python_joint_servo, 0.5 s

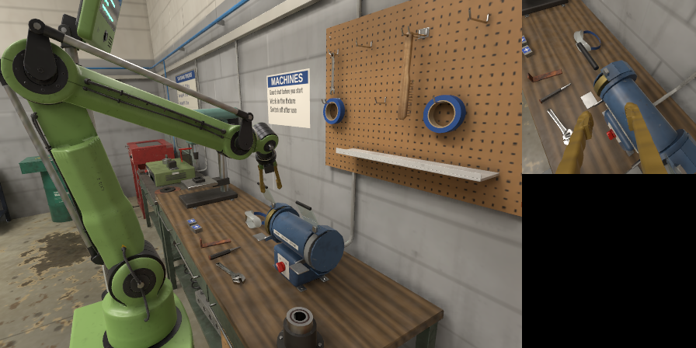R joints -4 -12 114 29 67 108, 559 152 414, 35 48 -80, 91 -39 16, 46. Torso joints 395. Camera 41 -761 744, 45 86 -26, 88 -48 -5
arm.servo_j([-0.073, -0.214, 1.982, 0.513, 1.162, 1.883])
arm.gripper.move(0.046)
torso.move(0.395)

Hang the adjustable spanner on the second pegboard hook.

arm.servo_j([-0.272, -0.138, 2.151, 0.393, 1.295, 1.914])
